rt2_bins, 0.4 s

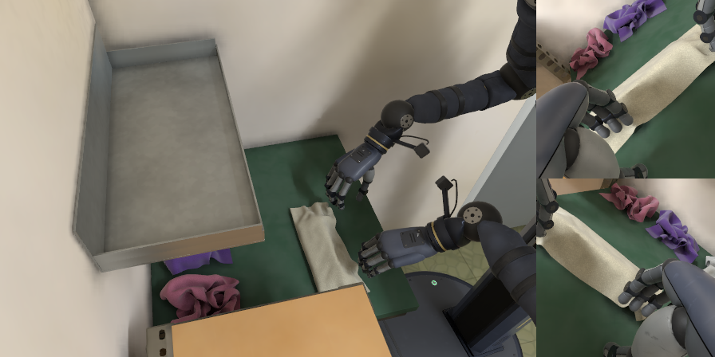R 364 -217 45, 12 20 -97, 96 21 16, 44, tips 15 17 124, 21 76 125, 4 77 125, -13 77 122, -28 79 109. L 368 -56 43, 17 -11 -98, -96 21 -20, 44, tips 14 -18 124, 21 -76 125, 4 -77 125, -13 -77 122, -28 -79 110. Camera 713 286 818, -18 -62 -76, -96 28 -1

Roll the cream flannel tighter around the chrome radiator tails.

0 126 129 131 128 131 127 134 128 128 128 128 128 128 128 128 128 128 128 128 128 128 128 126 129 131 126 131 127 135 128 128 128 128 128 128 128 128 128 128 128 128 128 128 128
